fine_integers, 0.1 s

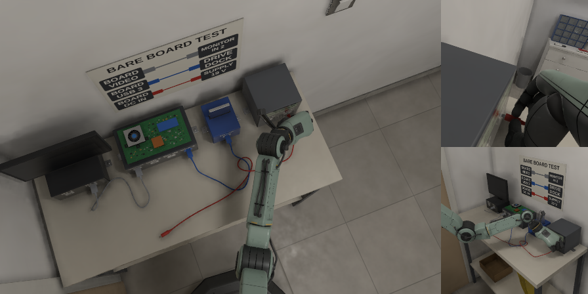R 734 -383 40, 39 -4 -92, 5 -100 7, 0, tips 21 43 129, 25 66 132, 8 54 76, -13 52 68. Camera 354 -27 1418, 25 -7 -97, -28 -96 0
73372,-38264,3971,30244,1034,6085,0,2087,4288,12866,2452,6604,13189,821,5394,7573,-1348,5166,6761

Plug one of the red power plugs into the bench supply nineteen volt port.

74255,-38082,4159,30149,104,6033,0,2624,6665,11454,3049,4218,11378,823,5342,7547,-1346,5163,6770
